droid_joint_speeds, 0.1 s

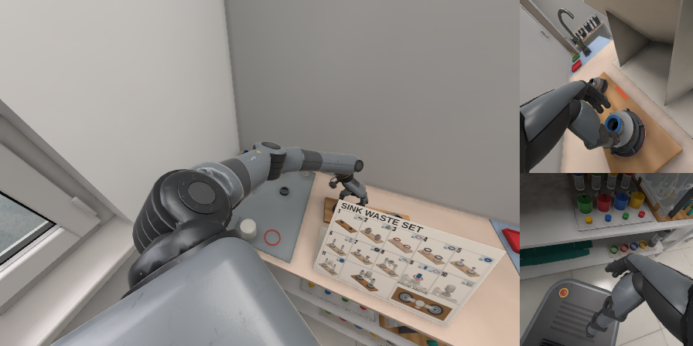R joints -15 13 -32 53 -149 17 -162, 191 -65 586, -37 37 -85, 90 -9 -43, 96, tips 17 -13 122, 29 106 123, 6 107 125, -18 107 121. L joints 56 39 -64 53 108 -45 -56, 682 187 920, 1 -4 -100, -49 87 -4, 50, tips 16 -14 124, 27 -80 125, 6 -80 125, -13 -40 67. Torso joints 814. Base. Head 54 46. Camera 98 65 1570, 41 56 -72, 81 -59 0

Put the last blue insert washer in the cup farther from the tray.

[0.00, 0.00, 0.00, 0.00, -0.01, 0.00, 0.00, 0.00, 0.000, 0.000, 0.000, 0.000, 0.000, 0.000, 0.000, 0.000, 0.000, 0.000, 0.000, 0.000, 0.00, 0.02, 0.00, 0.03, 0.00, 0.00, 0.01, 0.48, 0.000, 0.000, 0.000, 0.000, 0.000, 0.000, 0.000, 0.000, 0.000, 0.000, 0.000, 0.000, 0.000, 0.000, 0.000, 0.00, 0.00, 0.00]
